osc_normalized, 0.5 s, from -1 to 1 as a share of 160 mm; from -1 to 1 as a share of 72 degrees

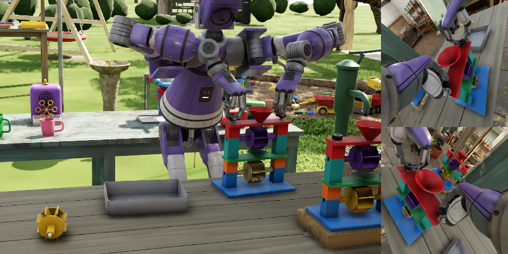R 524 -90 258, 0 0 -100, 88 47 0, 19, tips 15 28 124, 24 62 125, 6 61 125, -10 42 56. L 516 90 260, 0 0 -100, -72 70 -1, 19, tips 15 -28 124, 24 -62 125, 6 -63 124, -11 -43 56. Base. Camera 2098 -792 665, -91 32 -25, 33 94 4

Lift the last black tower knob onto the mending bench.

[0.001, 0.002, 0.008, 0.005, -0.003, 0.267, 0.92, -0.005, -0.008, 0.003, 0.000, 0.000, 0.000, -0.002, 0.007, 0.007, 0.000, 0.008, -0.003, 0.000, 0.000, 0.000, 0.000, 0.000, 0.000, 0.91, 0.000, 0.000, 0.000, 0.000, 0.000, 0.000, 0.000, 0.000, 0.000, 0.000, 0.000, 0.000, 0.000, 0.000, 0.000]
